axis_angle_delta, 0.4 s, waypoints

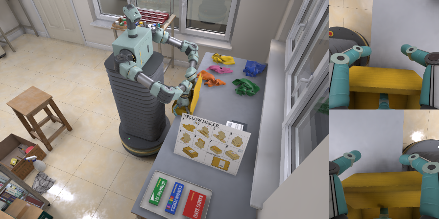R 442 -148 790, 0 -33 -94, -86 49 -17, 112, tips 0 -57 147, 36 20 146, -82 47 139. L 433 138 790, -3 35 -94, 82 55 18, 77, tips 0 44 147, 31 -18 147, -51 -30 149. Base. Camera 752 -1171 2036, -27 61 -75, 93 37 -3

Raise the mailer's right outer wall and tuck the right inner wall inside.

right position: -0.1 -0.3 -0.3; rotation: -0.98 0.16 -0.11 2.0; gripper: 9.5; thumb: 0.0 0.1 0.0; index: 0.0 0.0 0.0; middle: 1.0 -0.6 0.6
left position: -0.2 0.3 -0.6; rotation: 0.94 0.21 0.29 1.9; gripper: 10.6; thumb: 0.0 1.7 0.0; index: 2.2 -1.3 0.0; middle: 0.0 0.1 -0.4
base: 0.0 0.0 0.0
